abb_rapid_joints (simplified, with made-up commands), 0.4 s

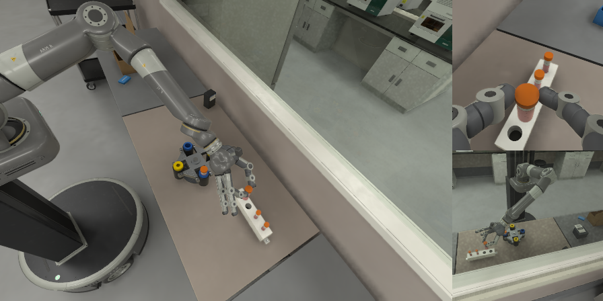R joints -6 71 -61 98 -63 -4 -133, 555 -566 153, 15 -83 -54, -98 -17 -1, 23, tips 0 -25 176, 30 108 170, 0 21 178, -30 106 172. Torso joints 676. Camera 226 -703 788, 48 38 -79, 72 -69 11
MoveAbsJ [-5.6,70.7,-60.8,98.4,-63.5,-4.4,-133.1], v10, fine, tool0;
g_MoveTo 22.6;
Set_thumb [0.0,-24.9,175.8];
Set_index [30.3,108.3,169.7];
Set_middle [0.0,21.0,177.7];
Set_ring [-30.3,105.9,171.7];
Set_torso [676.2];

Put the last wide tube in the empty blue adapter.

MoveAbsJ [-18.4,63.7,-62.9,110.1,-66.0,-0.4,-133.0], v300, fine, tool0;
g_MoveTo 7.9;
Set_thumb [0.0,-17.8,173.8];
Set_index [30.3,98.8,175.0];
Set_middle [0.0,10.1,174.1];
Set_ring [-30.3,107.8,170.3];
